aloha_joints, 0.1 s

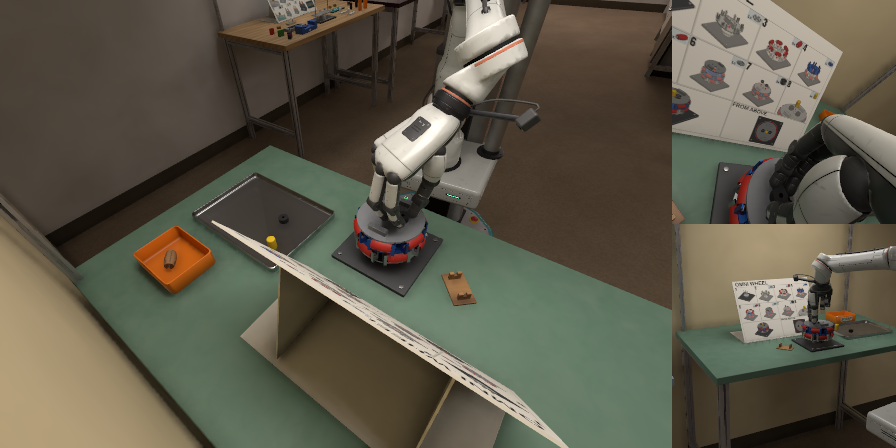R joints -19 3 97 -54 71 46, 624 90 126, 0 0 -100, 82 -58 0, 16, tips 21 47 177, 33 83 177, 8 85 177, -15 61 79, -31 60 72. Torso joints 299. Camera 1068 231 555, -59 -40 -71, -52 85 -5
[-0.326, 0.046, 1.701, -0.938, 1.244, 0.803, 0.11, 0.021, 0.047, 0.177, 0.033, 0.083, 0.177, 0.008, 0.085, 0.177, -0.015, 0.061, 0.079, -0.031, 0.060, 0.072, 0.299]

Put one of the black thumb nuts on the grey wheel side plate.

[-0.325, 0.046, 1.700, -0.939, 1.246, 0.802, 0.14, 0.021, 0.046, 0.177, 0.033, 0.086, 0.177, 0.008, 0.088, 0.177, -0.015, 0.062, 0.079, -0.031, 0.060, 0.072, 0.299]
